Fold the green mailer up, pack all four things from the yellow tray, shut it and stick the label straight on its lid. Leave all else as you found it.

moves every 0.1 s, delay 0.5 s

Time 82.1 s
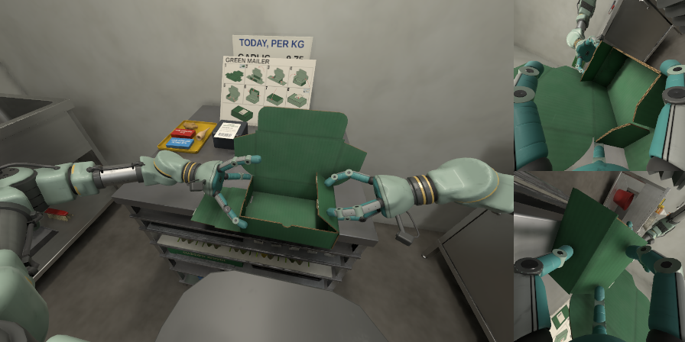C542 R547589322415550518451413510087t500448647i545526647m455526646e639550255 L499586332597509478477550417142t500595639i578455642m416451638e384565306 E511541

Rm500499500
R497501499499499495500t500505500i496497500m504497500
R495503499497499487500
R492505500496499480500t500505500i496497500
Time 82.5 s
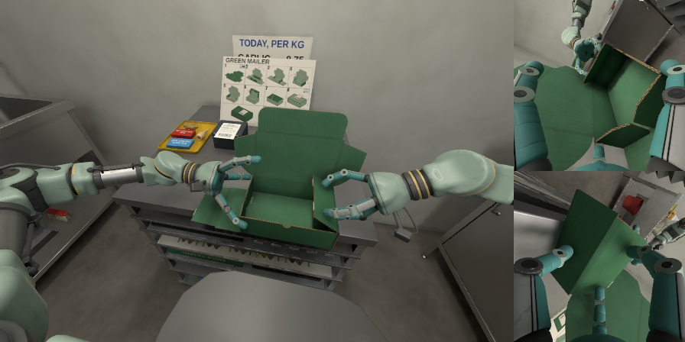C542 R547590322419557517444418512088t500448647i545527647m456526647e638546257 L499586332597509478477550417142t500595639i578455642m416451638e385565306 E511541

R491506500495500475500t500505500i496497500
R492507501495500473500t500505500i496497500m504497500
R494508501495500473500t500505500i496497500m504497500
R496508501495500473500t500500499i496497500m504497500
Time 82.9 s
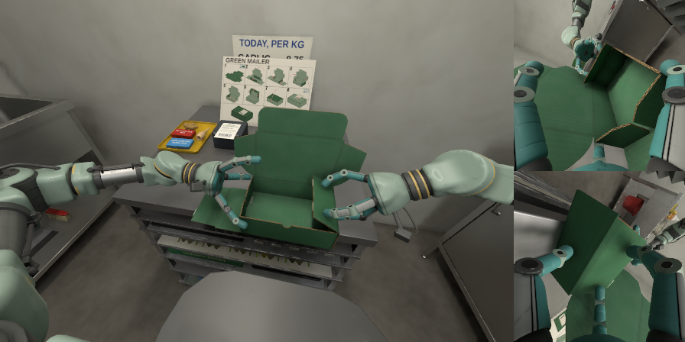C542 R547590322420558517444418512087t500449647i545526647m455526647e637545258 L499586332597509478477550417142t500595639i578455642m416451638e384565306 E511541

R497509500495501473500i496497500m504497500
R498509500495501474500t500498500i496497500m504497500
R499509499495501474500i496497500m504497500
R501508499495500474500i496497500m504497500
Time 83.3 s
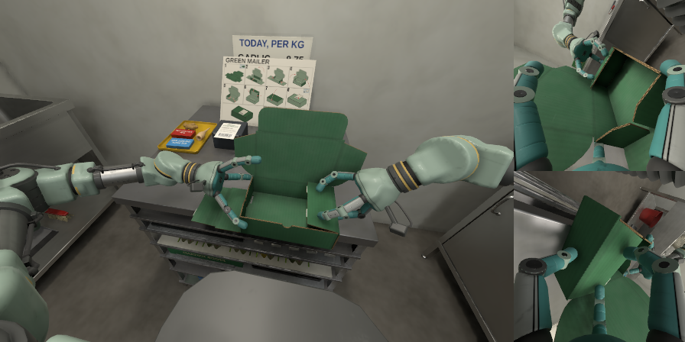C542 R545592322436575513426434515077t500456647i541524646m458525647e631534266 L499586332597509478477550417142t500595639i578455642m416451638e385565306 E511541

R502508499495500474500i496497500m505497500e447468528
R502507499495500478500i496497500e453475523
R503507498497500485500i496497500m505497500e467486516
R503507498498500491500i496497500m505497500
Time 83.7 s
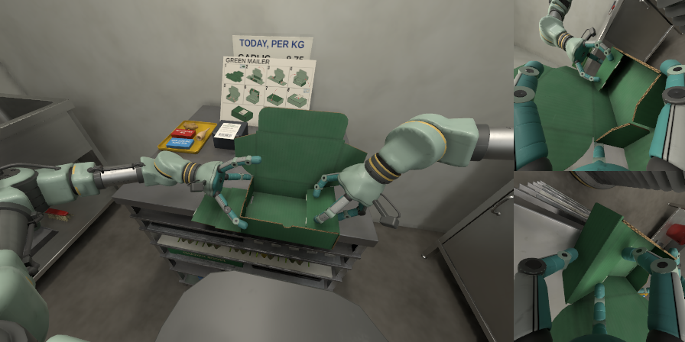C542 R544596322460591508411459518073t500456646i539522647m461523647e620520275 L499586332597509478477550417142t500595639i578455642m416451638e385565306 E511541

R504507498i496497500m505496500
R504506498500500497500i496497500m505496500
R503504498500500497500i496497500m505496500
R502502498499500496500i496497500m505496500
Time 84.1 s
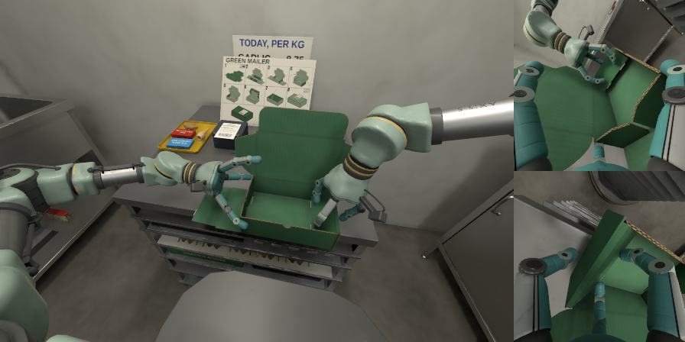C542 R545598322487599503403486520068t500456647i536521647m465521647e605510284 L499586332597509478477550417142t500595639i578455642m416450638e385565306 E511541

R501501499499500495500i495497500m505496499
R502500499500500498500i495497500m506496499
R503499498501500503500i495497500m506496499
R504498498502500507500i495496500m505496500
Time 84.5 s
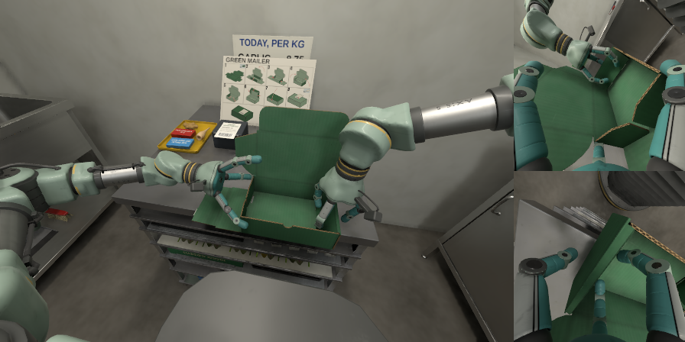C542 R546601322494600501402494520062t500456647i532519647m469519647e601508286 L499586332597509478477550416142t500595639i578455642m416450638e385565306 E511541

R505498498502500510500i495496500m505496500
R505498498502500511500i494496499m505495499
R504498498502500511500i494495499m506495499
R504498498502500511500i494495499m506495499
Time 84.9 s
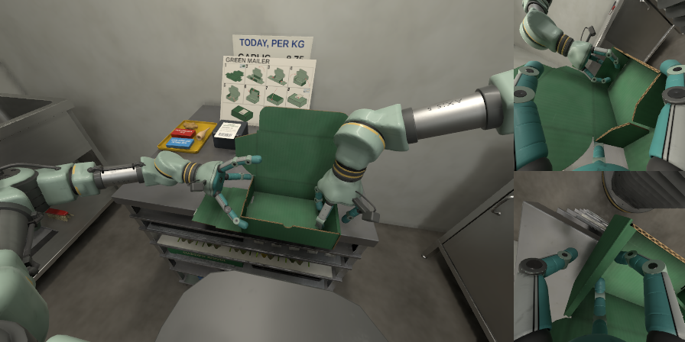C542 R546601322499600500402499520056t500456647i528517647m473517647e598508287 L499586332597508478477550416142t500595639i578455642m417450638e385565306 E511541

R504497498503500511500i495496499
R505497498503500511500i495496499m501498499
R505497498503500512500i495496499
R504498498502500510500i495496499
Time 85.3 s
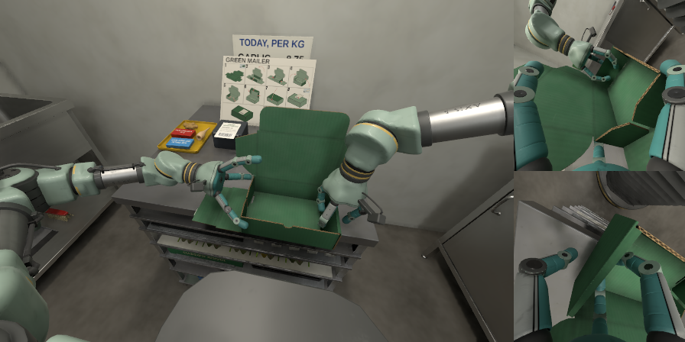C542 R547601322490599502403490520050t500456647i524515648m478514648e605510284 L499586332597508478477550417142t500595639i578455642m417450638e385565306 E511541

Ri495496500
Ri495496500
Rt500507499i493494496m507495497
Rt500520495i479486485m522487487
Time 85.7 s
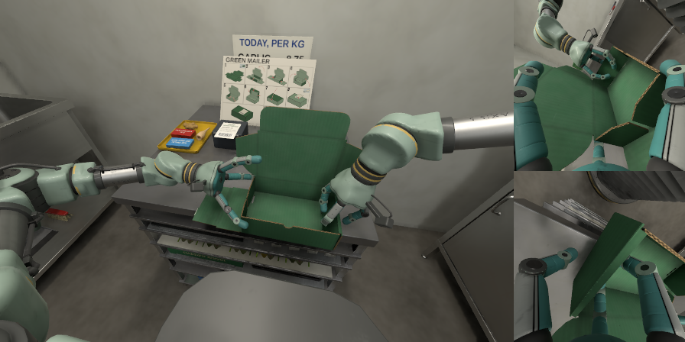C542 R548601322478597505405478520044t500456647i519512647m482512647e612514280 L499586332597508478477550416142t500595639i578455642m417450638e385565306 E511541

Rt500531489i468480472m533480475 Lt500498501m502502501
Rt500530488i472482473m529483475 Lt500498501i499500500m502501501
Rt500525489i473486477m527486479
Rt500520492 Lt500501499i504498497m498499498
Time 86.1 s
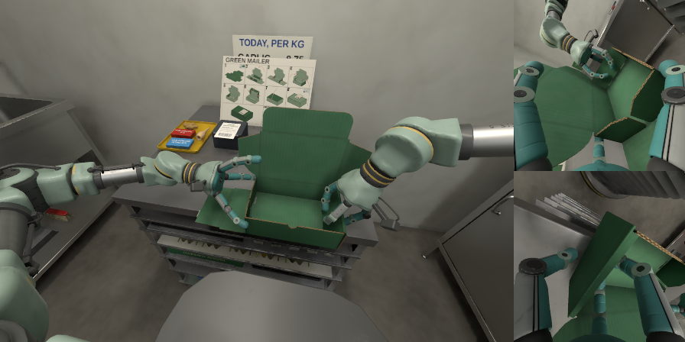C542 R549600322470595506407469519041t500456647i515510648m481512647e617518277 L499586332597509478477550417142t500594640i578455642m418452639e385565306 E511541

R499498498499500497500m527489480
R497498499498500491500t500521490i471489476m529489477
R497499499497500484500t500523489i470488475m529488476 Li502498498
R496499500496500480500m530488475
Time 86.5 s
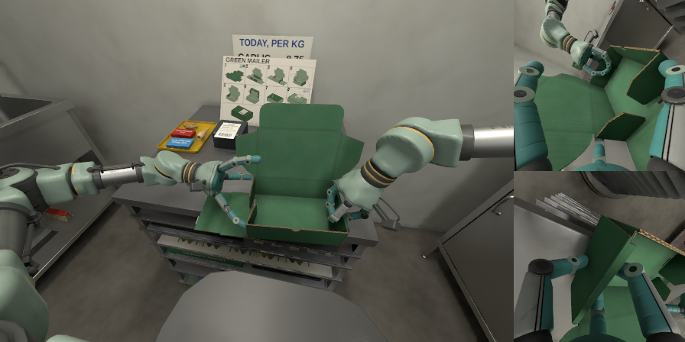C542 R549601322470595506407469519008t500475642i504497639m494498638e618518277 L499586332597509478477550417142t500594640i578455642m420454640e385565306 E511541

R495500500496500479500t500524488i469488473 Li501499499
R496500500496500479500m531488474 Lt500499500
R497500499497500484500i468488473
R499499498499500494500t500524487i468488472
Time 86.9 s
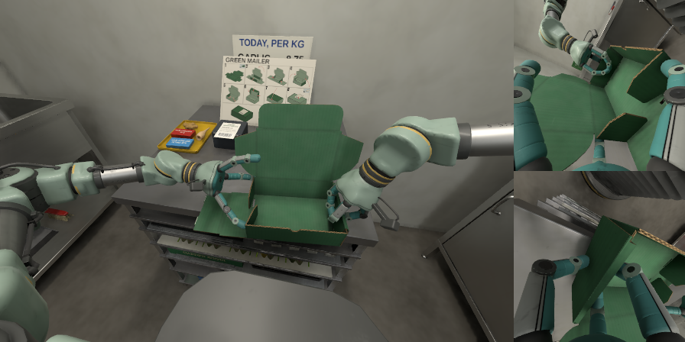C542 R549601321473596505406472519008t500476643i504497640m494498641e616517278 L499586332597509478476550417142t500596638i581454640m418453639e385565306 E511541

R501498498501500504500m532488473 Lt500498501
R503498498502500510500t500525487i467488470
R504498498502500512500m532488472 Lt500497502
R503498498503500513500
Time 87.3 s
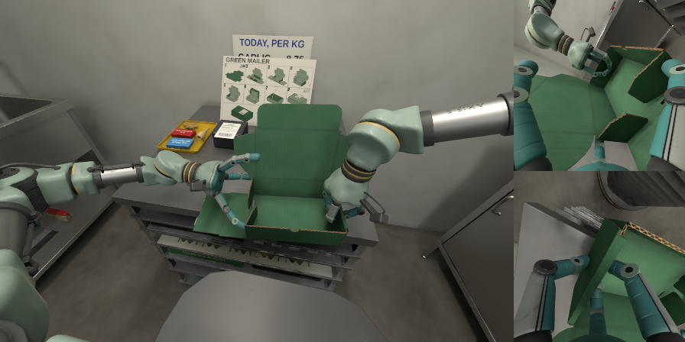C542 R548601322495600501402495520008t500476644i504496641m494497641e602509285 L499586332597509478476550417142t500596638i582452638m418453639e385565306 E511541

R502498498503500513500i467487469 Lt500497502
R502498498503500513500m533487471 Lt500497502
R502498499503501513500
R503498499503501513500 Lt500497502
